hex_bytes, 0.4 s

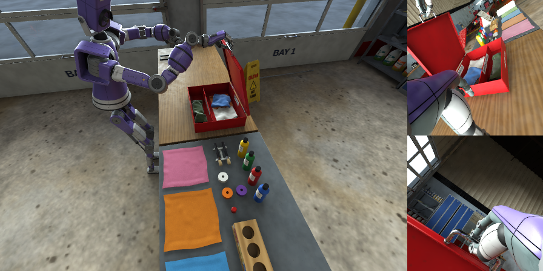R 138 417 1013, 72 68 13, 67 -73 12, 0, tips 16 43 122, 23 53 125, 4 52 124, -12 55 122. L -163 672 1334, 6 99 -8, -65 10 76, 53, tips 15 0 125, 15 -94 125, 6 -43 75, -10 -40 66. Base. Camera 1734, -1 76 64, 100 2 0

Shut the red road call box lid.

7F76B87637E77F67F4FFF800800800800800800800800800800800800800800800800800800725800800800800800800800800800800800800800800800
